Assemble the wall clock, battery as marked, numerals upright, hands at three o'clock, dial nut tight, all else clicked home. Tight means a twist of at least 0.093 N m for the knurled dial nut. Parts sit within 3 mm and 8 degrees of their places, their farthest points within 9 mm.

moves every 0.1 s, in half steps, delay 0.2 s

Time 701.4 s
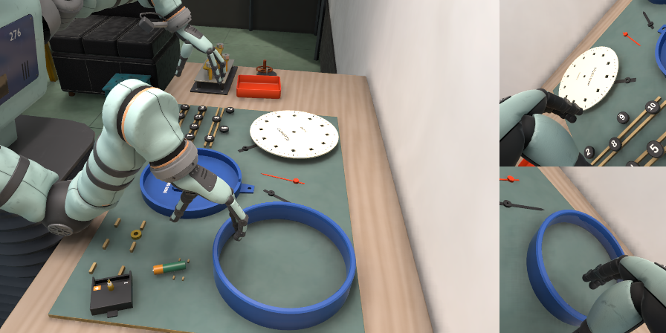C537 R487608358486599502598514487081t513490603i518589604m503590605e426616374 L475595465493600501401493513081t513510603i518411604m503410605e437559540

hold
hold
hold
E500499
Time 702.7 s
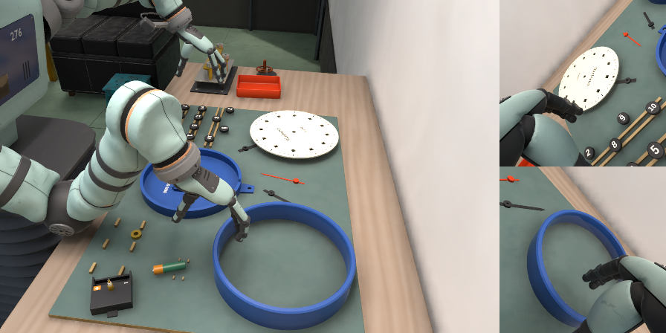C537 R488608358485599502598515487081t513490603i518589604m503590605e426615374 L475595465493600500401493513081t513510603i518411604m503410605e436559540

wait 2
R496494499e500502488 L498494498e502492498
R496480499500500498500e497492464 L498480498e496458501
R497462496e492474441 L495462497e490430499
R496452499e486460427 L495452497500500498500e488428498
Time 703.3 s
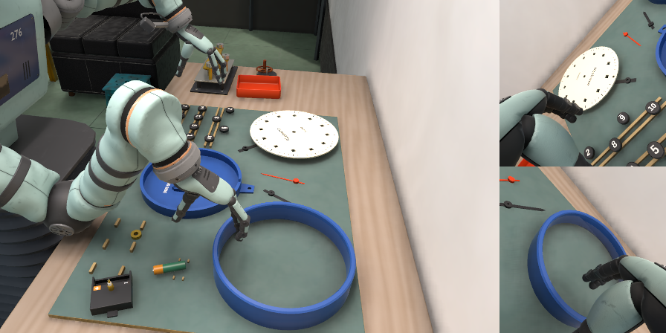C537 R487607358486599502598515487081t513490603i518589604m503590605e426615372 L475595465493600500401493514081t513510603i518411604m503410605e436555540

R494458499e483456432 L496456499e490440497
R496472499e485464450 L498472500e495456497
R500492498500500502500e492484471 L502490500500500502500e501478496
hold
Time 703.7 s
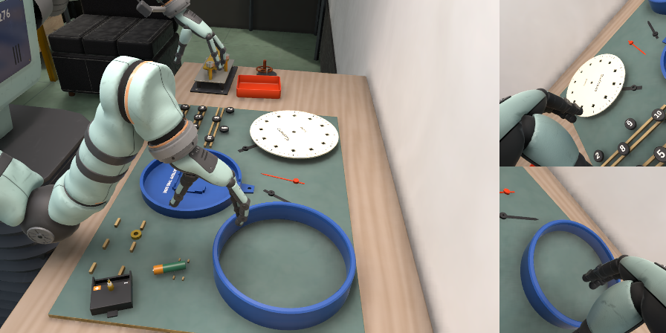C537 R487598358486599502598514486081t513490603i518589604m503590605e423606360 L475585465494600500401494513081t513510603i518411604m503410605e433540540

L502500498
hold
hold
hold
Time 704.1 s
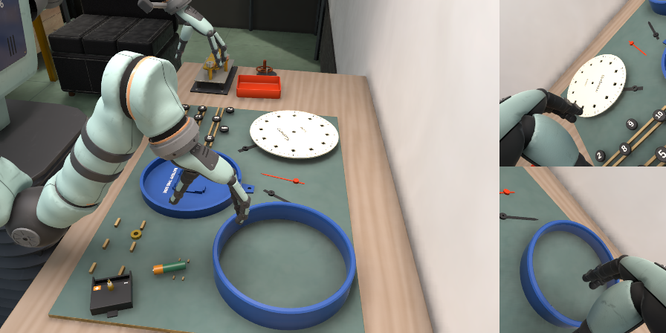C537 R488599357485599502598515486081t513490603i518589604m503590605e423606359 L476586465493600501401493513081t513510603i518411604m503410605e433540540

R497494496500500498500
R501490492499500494500
R504484487499500490500e501498460
R507476481498502486500e500494439
